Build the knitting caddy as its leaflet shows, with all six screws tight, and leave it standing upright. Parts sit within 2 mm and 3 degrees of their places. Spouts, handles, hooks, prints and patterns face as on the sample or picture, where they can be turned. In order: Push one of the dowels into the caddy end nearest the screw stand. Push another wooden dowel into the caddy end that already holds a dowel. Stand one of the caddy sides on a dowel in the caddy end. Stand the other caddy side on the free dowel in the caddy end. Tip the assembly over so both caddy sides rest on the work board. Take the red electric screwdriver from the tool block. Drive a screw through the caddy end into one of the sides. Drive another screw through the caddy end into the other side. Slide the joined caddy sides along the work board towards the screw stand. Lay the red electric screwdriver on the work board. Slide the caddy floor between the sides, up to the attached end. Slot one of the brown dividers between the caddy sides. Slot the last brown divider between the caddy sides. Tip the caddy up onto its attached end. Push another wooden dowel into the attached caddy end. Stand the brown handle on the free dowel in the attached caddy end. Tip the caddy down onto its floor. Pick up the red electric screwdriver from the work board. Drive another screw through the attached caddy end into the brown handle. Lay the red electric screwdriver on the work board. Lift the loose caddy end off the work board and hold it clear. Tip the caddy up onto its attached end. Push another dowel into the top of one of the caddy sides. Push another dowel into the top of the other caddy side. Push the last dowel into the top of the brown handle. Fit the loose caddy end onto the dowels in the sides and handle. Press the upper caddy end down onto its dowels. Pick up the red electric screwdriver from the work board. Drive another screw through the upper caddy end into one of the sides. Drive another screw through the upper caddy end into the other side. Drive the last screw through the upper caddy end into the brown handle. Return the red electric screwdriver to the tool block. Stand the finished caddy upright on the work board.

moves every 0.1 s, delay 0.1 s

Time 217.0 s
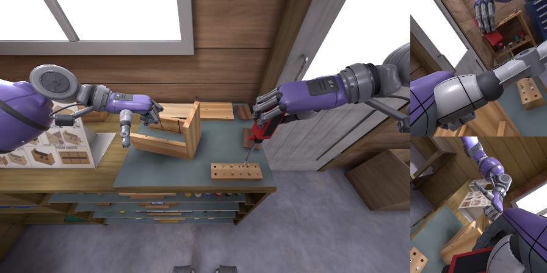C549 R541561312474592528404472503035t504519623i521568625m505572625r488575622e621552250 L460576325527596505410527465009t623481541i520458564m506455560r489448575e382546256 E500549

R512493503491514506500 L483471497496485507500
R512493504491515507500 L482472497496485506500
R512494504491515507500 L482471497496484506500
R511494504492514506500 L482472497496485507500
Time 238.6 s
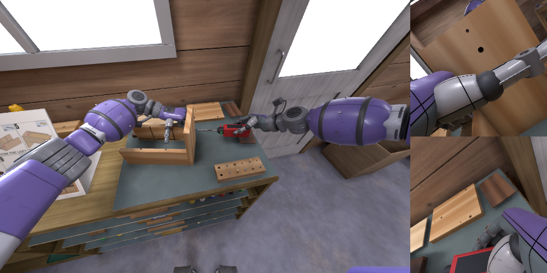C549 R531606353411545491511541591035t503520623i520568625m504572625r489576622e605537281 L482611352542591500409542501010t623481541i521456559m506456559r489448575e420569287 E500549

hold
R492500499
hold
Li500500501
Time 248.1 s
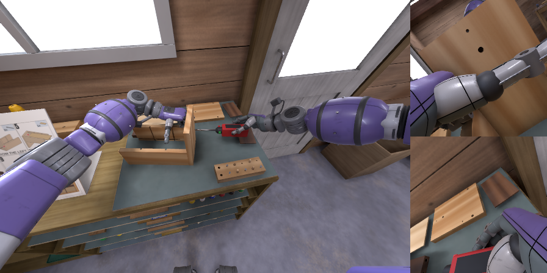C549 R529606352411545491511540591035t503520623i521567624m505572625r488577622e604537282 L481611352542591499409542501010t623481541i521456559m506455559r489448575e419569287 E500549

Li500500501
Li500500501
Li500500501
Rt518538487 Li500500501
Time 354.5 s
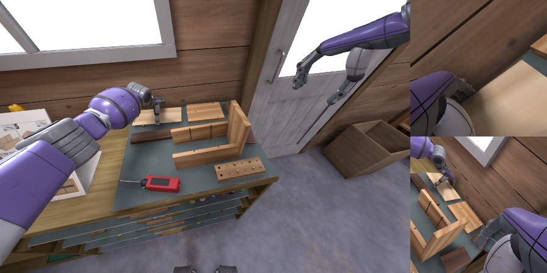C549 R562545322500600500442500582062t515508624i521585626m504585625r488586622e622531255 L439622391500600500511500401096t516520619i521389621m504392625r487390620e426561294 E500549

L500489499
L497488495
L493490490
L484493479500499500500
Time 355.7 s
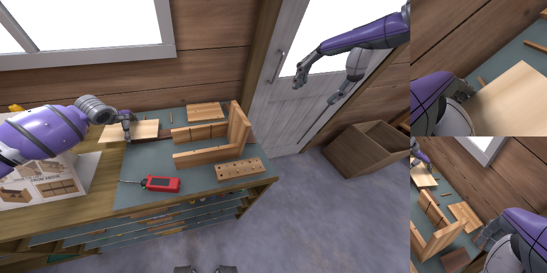C549 R562545322500600500442500582062t515508624i521585626m504585625r488586622e622531255 L415616354499600500514500401096t515520618i521389621m504392625r487390620e387557262 E500549

L505500469e487493479
L515500472e492495486
L520501474499499500500
L522500476
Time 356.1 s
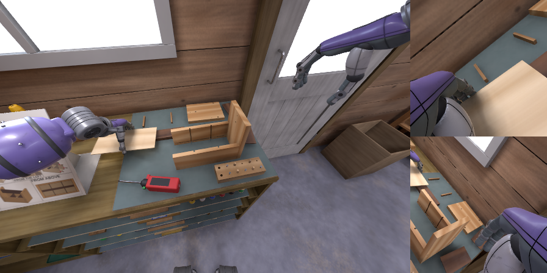C549 R562545322500600500442500582062t515508624i521585626m504585625r488586622e622531255 L420616342499600500514500401096t515520618i521389621m504392625r487390620e383555255 E500549

L523500475
L522500476500500501500
L522500476
L522501477499499500500
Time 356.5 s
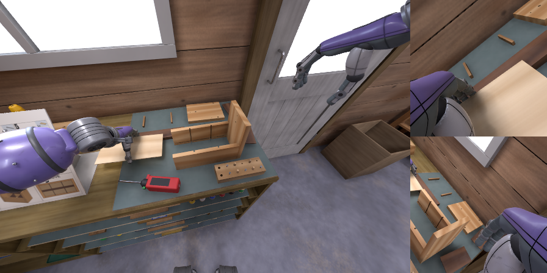C549 R562545322500600500442500582062t515508624i521585626m504585625r488586622e622531255 L429616332498600500515500401096t515520618i521389621m504392625r487390620e383556252 E500549

L521502478
L517505483
L511508489
L505508496500500500500
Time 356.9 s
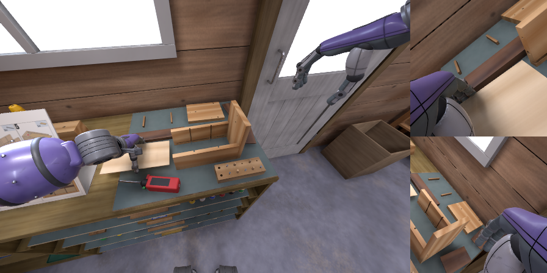C549 R562545322500600500442500582062t515508624i521585626m504585625r488586622e622531255 L436618324498600499516500401096t515520618i521389621m504392625r487390620e383558252 E500549

L503506499i500505501m501508501r500503501
L501504500
hold
hold
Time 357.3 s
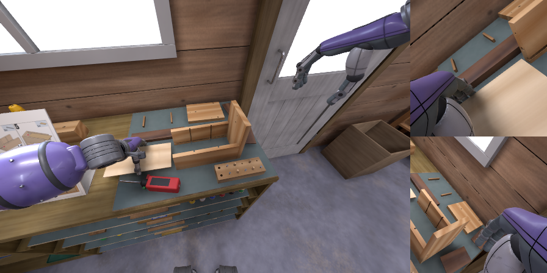C549 R562545322500600500442500582062t515508624i521585626m504585625r488586622e622531255 L437620324498600499516500401096t515521618i521390621m504393625r487391621e384559252 E500549

hold
L500501501500501501500
L501503503
L502504504499501502500
L503504505499501502500
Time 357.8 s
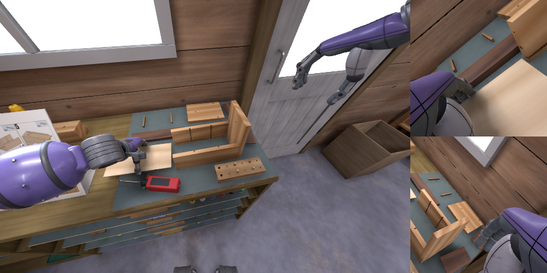C549 R562545322500600500442500582062t515508624i521585626m504585625r488586622e622531255 L437621325497600499515500401096t515521618i521390621m504393625r487391621e385560253 E500549

L504502503
L503501501
hold
hold
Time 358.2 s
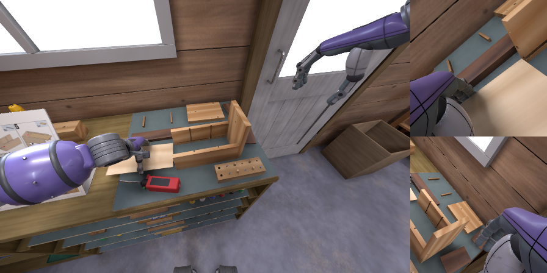C549 R562545322500600500442500582062t515508624i521585626m504585625r488586622e622531255 L439622326496600499514499401096t515521618i521390621m504393625r487391621e386562254 E500549

hold
hold
L501501500
hold
Lt499495501i500504502m500506501r500502500
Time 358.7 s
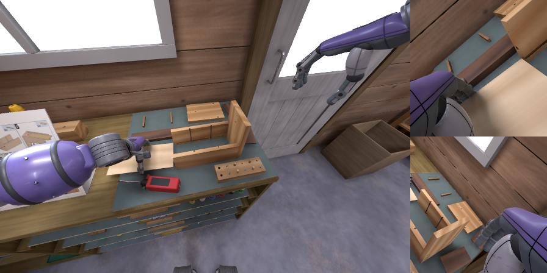C549 R562545322500600500442500582062t515508624i521585626m504585625r488586622e622531255 L439622326496600499514499401096t515521618i521390621m504393625r487391621e386562255 E500549

hold
L500500500
Lt499495502i500505502r501500500
Lm500507502
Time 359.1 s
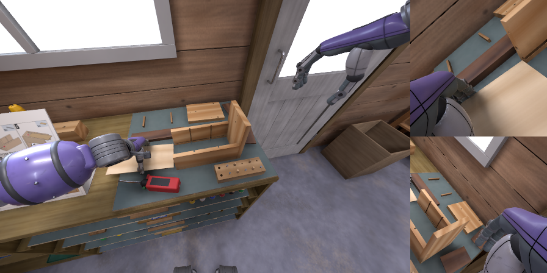C549 R562545322500600500442500582062t515508624i521585626m504585625r488586622e622531255 L439622326496600499514499401096t516521618i521390621m504393625r487391620e386562255 E500549

L501500500
L502500500
L503500501
L503501501
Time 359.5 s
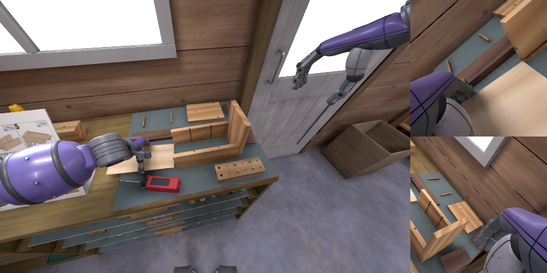C549 R562545322500600500442500582062t515508624i521585626m504585625r488586622e622531255 L440622326496600499514499401096t516521618i521390621m503393626r488391620e386562255 E500549

hold
L501500500
L501499500
L502499500
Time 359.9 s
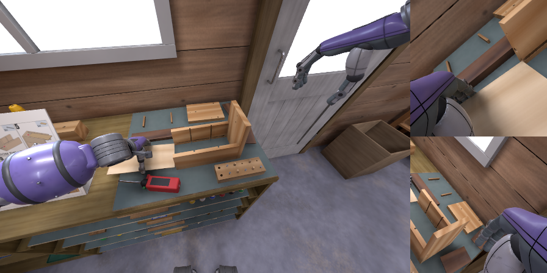C549 R562545322500600500442500582062t515508624i521585626m504585625r488586622e622531255 L440622326496600499514499401096t516521618i521390621m503393626r488391620e386562255 E500549

L503500501
hold
hold
Lm502507501r499501500
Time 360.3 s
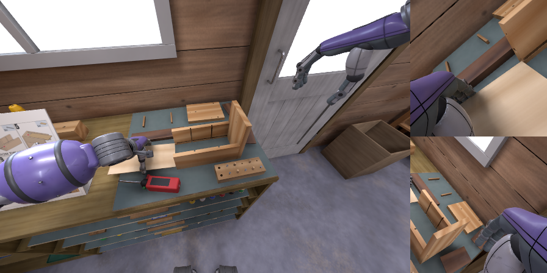C549 R562545322500600500442500582062t515508624i521585626m504585625r488586622e622531255 L441622326496600499514499401096t516521618i521390621m503393626r488391620e387563256 E500549

hold
L500500500500501500500
L497501501501503498500
L495501501501504496500
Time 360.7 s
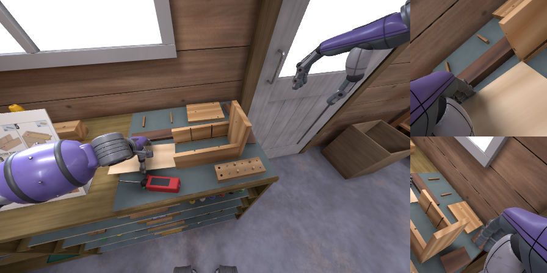C549 R562545322500600500442500582062t515508624i521585626m504585625r488586622e622531255 L440622326497600500513500401096t516521618i521390621m504393626r487391620e386562255 E500549

Lt497495502r501500500
L498500501500500498500t497495501m500505500
L499500501500500499500m500506500
hold
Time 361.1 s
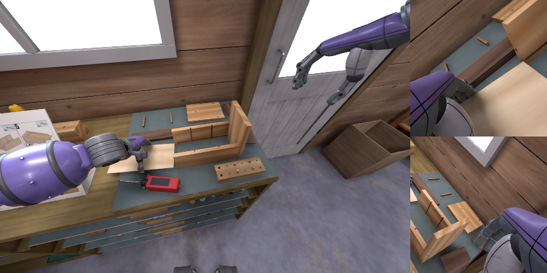C549 R562545322500600500442500582062t515508624i521585626m504585625r488586622e622531255 L439622327500600500511500401096t515521618i521390621m504393625r488390620e385561253 E500549

hold
L500500500500498499500
L500500500500497498500
hold
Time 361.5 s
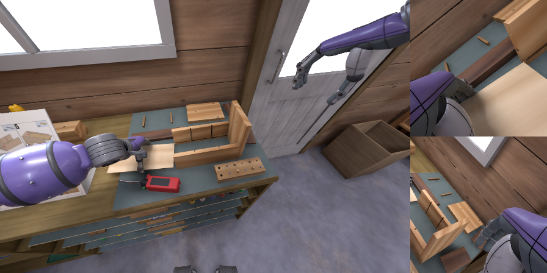C549 R562545322500600500442500582062t515508624i521585626m504585625r488586622e622531255 L439622327502600500513500401096t515521618i521390621m504393625r488390620e385561253 E500549

Lt500495502i500504501m500507502
hold
hold
L501500500
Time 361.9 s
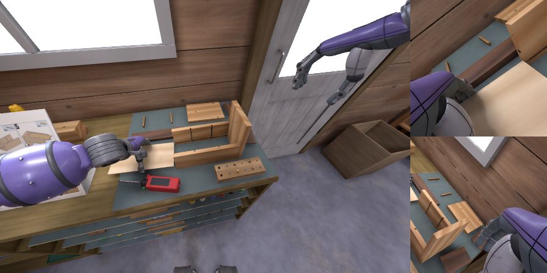C549 R562545322500600500442500582062t515508624i521585626m504585625r488586622e622531255 L439622327502600501513500401096t516521618i521390621m504393625r488390620e385561253 E500549

L501500501
L502500501
L503500501
hold
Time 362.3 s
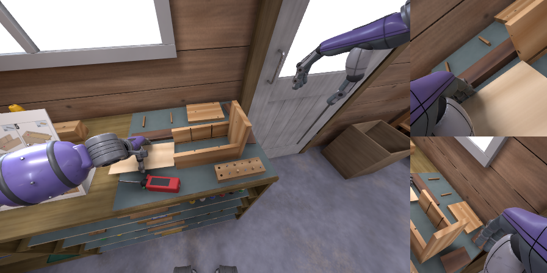C549 R562545322500600500442500582062t515508624i521585626m504585625r488586622e622531255 L440622327502600500513500401096t516521619i521390621m504393625r488390620e385561253 E500549

L501501501m500507501r500502501e500498503
L501500500
L501499500499500500500
L502499501
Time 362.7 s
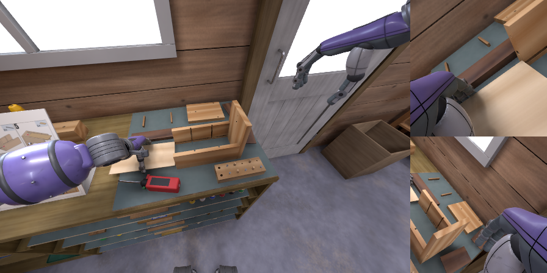C549 R562545322500600500442500582062t515508624i521585626m504585625r488586622e622531255 L440622327502600500513500401096t516521619i521390621m504393625r488391620e385561254 E500549

L502500501
hold
L501500500
hold
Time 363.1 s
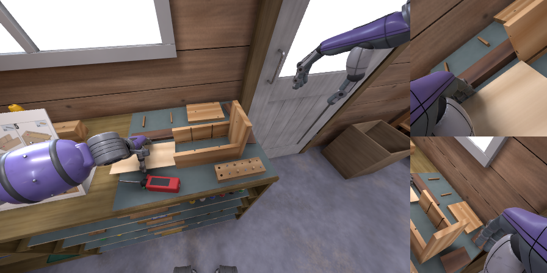C549 R562545322500600500442500582062t515508624i521585626m504585625r488586622e622531255 L441622327502600500513500401096t516521619i521390621m503393625r488391620e385561255 E500549

hold
L499501501500502501500
L497501502500504502500
hold
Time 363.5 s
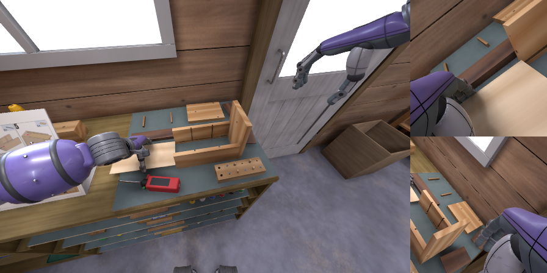C549 R562545322500600500442500582062t515508624i521585626m504585625r488586622e622531255 L440622328500600500511500401096t516521619i521390621m504393625r488391620e385561255 E500549

L498500500499501501500
hold
hold
hold
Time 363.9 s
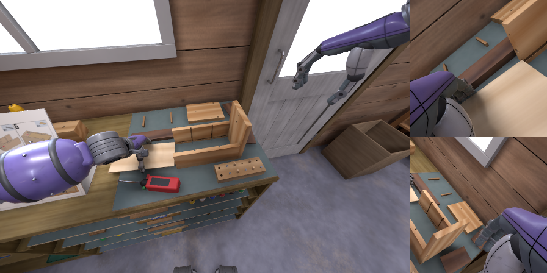C549 R562545322500600500442500582062t515508624i521585626m504585625r488586622e622531255 L440622328499600500510500401096t516521619i521390621m504393625r488391620e385561255 E500549

L499502501
L498502501t497495501m501507501r500502501
Lm501505501
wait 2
L499503501m499505501r500503501
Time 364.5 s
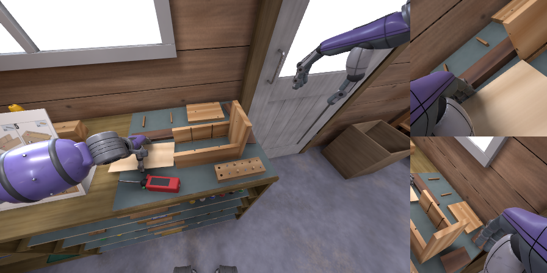C549 R562545322500600500442500582062t515508624i521585626m504585625r488586622e622531255 L439622328499600500510500400096t515521618i521390621m505393625r488391621e385561254 E500549

L499504501
L499504501
hold
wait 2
L499503499498499501500
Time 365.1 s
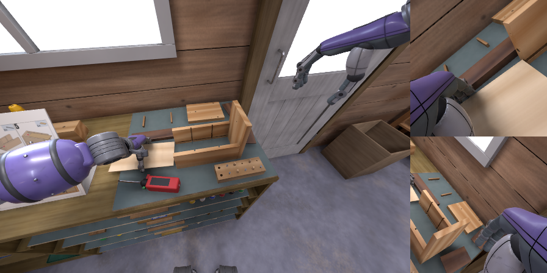C549 R562545322500600500442500582062t515508624i521585626m504585625r488586622e622531255 L439622329499600501510501400096t515521618i521390621m504393625r488391621e385561255 E500549

L499503498497498501500
hold
Lt499495502
R500500500
hold
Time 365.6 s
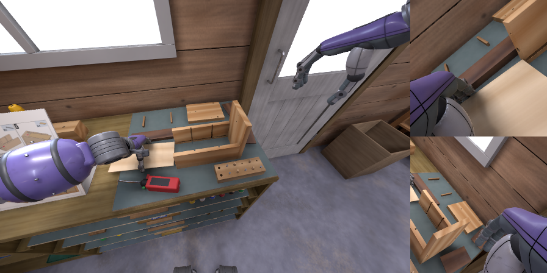C549 R562545322500600500442500582062t515508624i521585626m504585625r488586622e622531255 L439622328498600500511500401096t515521618i521390621m505392625r488391621e385561255 E500549

hold
L499504498
L499505498
hold
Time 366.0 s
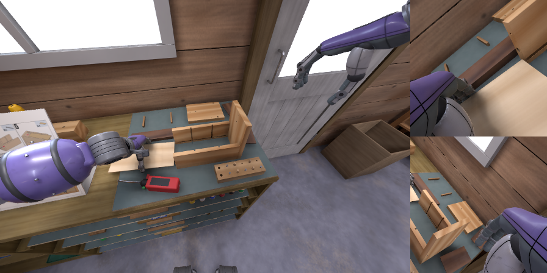C549 R562545322500600500442500582062t515508624i521585626m504585625r488586622e622531255 L439622328498600500511500401096t515521619i521390621m505392625r488391621e385561255 E500549

hold
L499505498
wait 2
L499506498
L500506498
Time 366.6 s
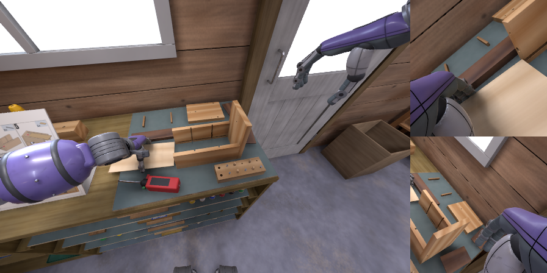C549 R562545322500600500442500582062t515508624i521585626m504585625r488586622e622531255 L439622328498600501511501401096t515520619i521390621m505391625r488391621e385561255 E500549

L501506498
L502506498
hold
L501507498
